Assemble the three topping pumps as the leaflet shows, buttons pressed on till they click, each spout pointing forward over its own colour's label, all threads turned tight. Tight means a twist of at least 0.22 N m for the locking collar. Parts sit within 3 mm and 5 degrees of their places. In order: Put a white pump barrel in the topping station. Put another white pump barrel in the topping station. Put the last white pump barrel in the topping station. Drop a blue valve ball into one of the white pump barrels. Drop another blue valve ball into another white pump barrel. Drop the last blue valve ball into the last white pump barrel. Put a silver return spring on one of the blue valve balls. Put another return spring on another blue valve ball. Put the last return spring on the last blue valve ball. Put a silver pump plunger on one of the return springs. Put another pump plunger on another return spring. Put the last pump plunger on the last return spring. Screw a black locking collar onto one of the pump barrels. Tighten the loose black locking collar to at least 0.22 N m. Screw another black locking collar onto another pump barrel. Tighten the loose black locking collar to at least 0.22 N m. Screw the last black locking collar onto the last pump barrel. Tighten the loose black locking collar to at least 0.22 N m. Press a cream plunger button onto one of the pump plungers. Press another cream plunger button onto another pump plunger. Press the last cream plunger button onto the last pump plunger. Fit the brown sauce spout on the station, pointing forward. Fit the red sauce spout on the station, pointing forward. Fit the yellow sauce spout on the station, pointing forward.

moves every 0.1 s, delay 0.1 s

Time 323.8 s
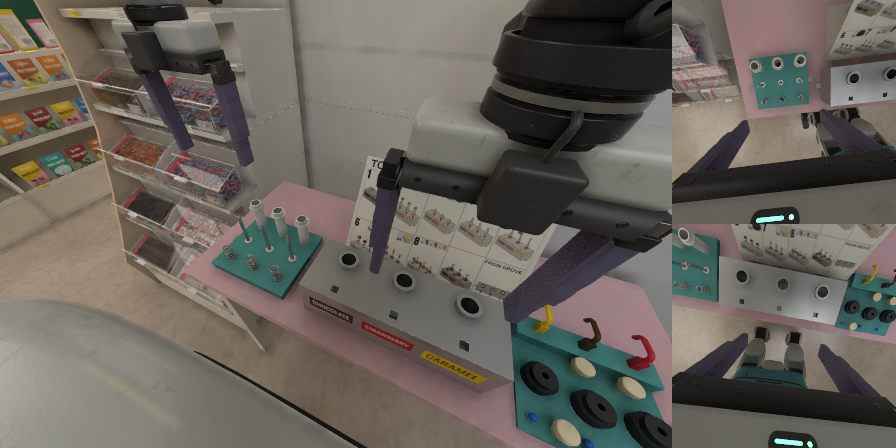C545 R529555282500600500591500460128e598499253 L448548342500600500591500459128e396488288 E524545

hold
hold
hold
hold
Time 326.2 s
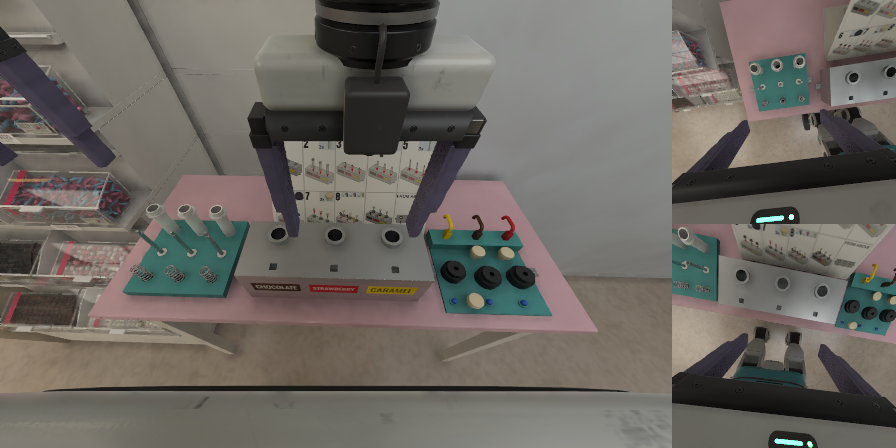C552 R507553290500600500600500500128e581497292 L407546314501600502600499496128e382486242 E500552

L495502504505507500500e499498491
L495502504505508499500e498500489
L494503504506509499500e497501488
L493503504507510499500e497501486
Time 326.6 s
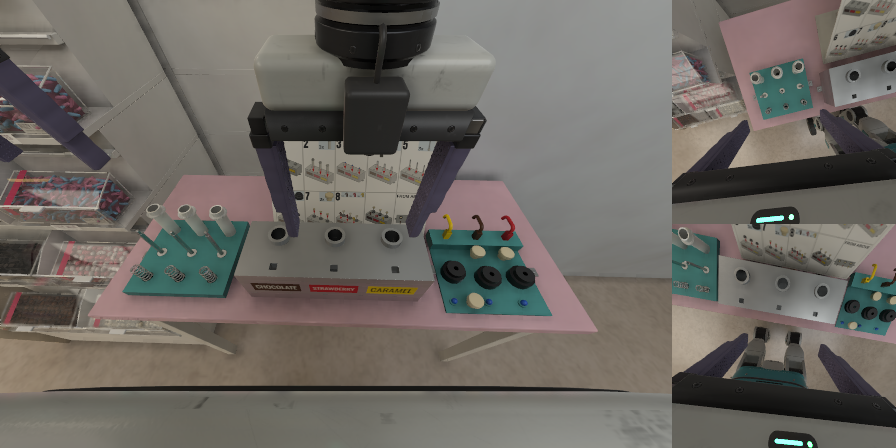C552 R507553290500600500600500500128e581496292 L405547316502600509599499484128e381486238 E500552

L493503505508511500500e497502485
L494503506509513500500e496503484
L493503506510514501500e496503483
L493503506511514501500e496504481
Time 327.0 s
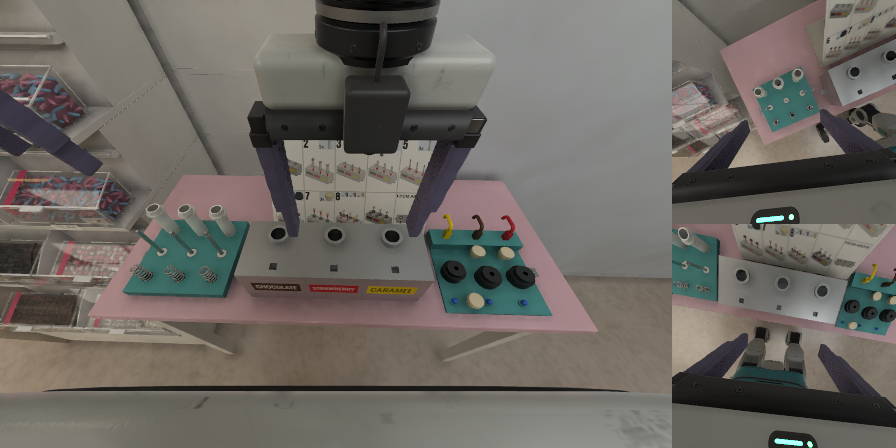C552 R507553290499600500600501500128e581497292 L402548318506597522594502466128e379487232 E500552

L493503507512515501500e496506481
L494503507512517502500e496507481
L495503508513518503500e495508480
L496503508515518504500e495510479
